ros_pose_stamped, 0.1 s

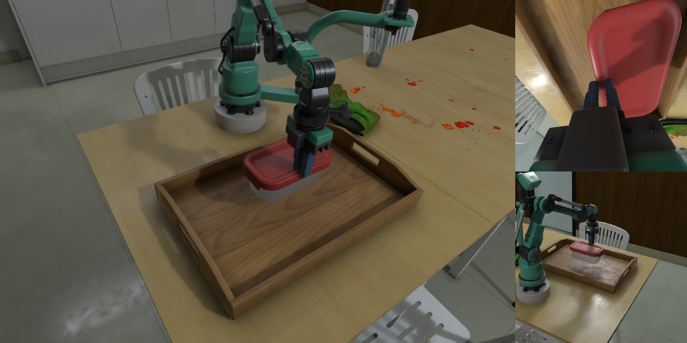R 314 190 126, 0 0 -100, -71 -70 0, 11. Camera 784 183 519, -74 -12 -66, -19 98 4
pose: {position: {x: 0.3143, y: 0.1900, z: 0.1258}, orientation: {x: 0.923, y: -0.386, z: -0.001, w: 0.000}}
gripper: {position: 0.0109}

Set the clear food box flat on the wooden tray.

pose: {position: {x: 0.3199, y: 0.2007, z: 0.0988}, orientation: {x: 0.923, y: -0.386, z: -0.002, w: -0.001}}
gripper: {position: 0.0004}
